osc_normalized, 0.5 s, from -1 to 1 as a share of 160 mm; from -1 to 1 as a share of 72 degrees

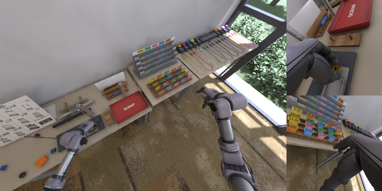R 500 -400 286, 0 0 -100, 100 0 0, 96, tips 15 -12 123, 26 105 124, 5 106 125, -16 106 122, -40 102 103. L 344 408 47, 0 1 -100, -95 30 0, 18, tips 16 -31 124, 22 -64 125, 5 -63 125, -12 -42 56, -27 -39 51. Base. Head 0 63. Camera 223 0 885, 45 0 -89, 0 -100 0

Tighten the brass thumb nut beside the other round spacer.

[0.000, 0.000, 0.000, 0.000, 0.000, 0.000, -1.00, 0.000, 0.000, 0.000, 0.000, 0.000, 0.000, 0.000, 0.000, 0.000, 0.000, 0.000, 0.000, 0.000, 0.000, 0.000, 0.003, 0.003, 0.000, 0.002, 0.002, 0.457, 0.55, 0.000, 0.076, 0.019, 0.001, -0.040, 0.006, 0.000, -0.054, 0.013, 0.000, 0.004, 0.014, -0.001, 0.004, 0.013, 0.000, 0.000, 0.000, 0.000, 0.000]
